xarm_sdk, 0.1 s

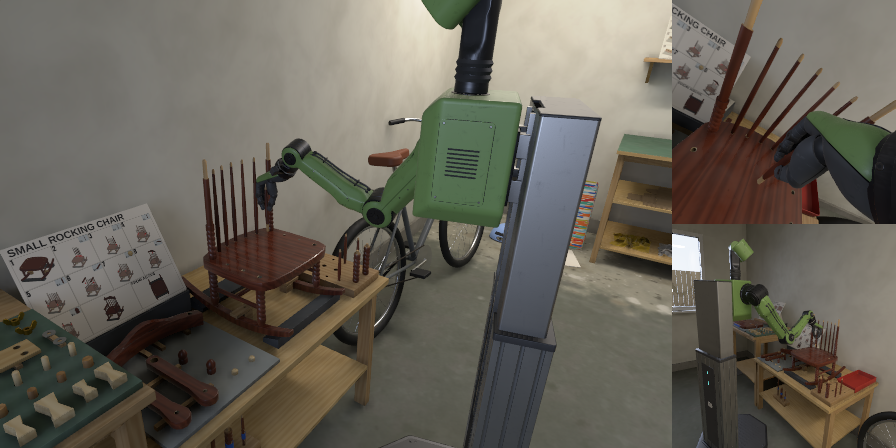R 623 -294 322, 6 -3 -100, 92 -39 7, 3, tips 14 37 124, 24 56 125, 6 54 125, -10 43 57. Base. Camera 17 917 838, 27 -88 -39, -95 -31 3
arm.set_servo_cartesian([623.1, -293.8, 322.0, 176.3, 0.1, 67.0])
arm.set_gripper_position(27)
arm.move_thumb(14.5, 36.6, 123.8)
arm.move_index(23.6, 55.7, 125.2)
arm.move_middle(5.7, 53.5, 125.0)
arm.move_ring(-9.9, 43.0, 56.8)
base.move(0.0, 0.0, 0.0)

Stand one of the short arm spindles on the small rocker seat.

arm.set_servo_cartesian([646.6, -245.1, 323.5, 176.2, -0.1, 75.5])
arm.set_gripper_position(5)
arm.move_thumb(16.1, 43.2, 122.1)
arm.move_index(22.6, 51.6, 123.9)
arm.move_middle(6.4, 51.7, 123.8)
arm.move_ring(-9.9, 42.6, 56.8)
